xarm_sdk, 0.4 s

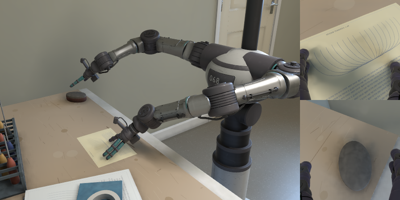R 398 -550 93, 45 -65 -61, -82 -57 0, 83, tips 0 -50 96, 8 49 97, -8 49 97. L 479 -119 10, 66 -42 -62, -57 -82 -6, 83, tips 0 51 96, 8 -49 97, -8 -50 97. Camera 808 587 513, -52 -75 -40, -82 58 -1
right.set_servo_cartesian([398.4, -550.1, 92.7, -179.7, -52.4, -55.6])
right.set_gripper_position(850)
right.move_thumb(0.0, -49.9, 96.1)
right.move_index(7.6, 49.0, 96.9)
right.move_middle(-7.6, 49.0, 96.9)
left.set_servo_cartesian([478.9, -119.3, 10.5, -174.7, -51.5, -39.2])
left.set_gripper_position(850)
left.move_thumb(0.0, 51.2, 95.5)
left.move_index(7.6, -49.3, 96.7)
left.move_middle(-7.6, -50.4, 96.5)

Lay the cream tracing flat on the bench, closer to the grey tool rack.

right.set_servo_cartesian([401.5, -556.6, 83.3, -179.7, -52.4, -54.8])
right.move_thumb(0.0, -49.8, 96.1)
left.set_servo_cartesian([479.8, -119.7, 17.7, -174.9, -51.5, -39.1])
left.set_gripper_position(841)
left.move_thumb(0.0, 47.2, 97.2)
left.move_middle(-7.6, -43.0, 99.1)
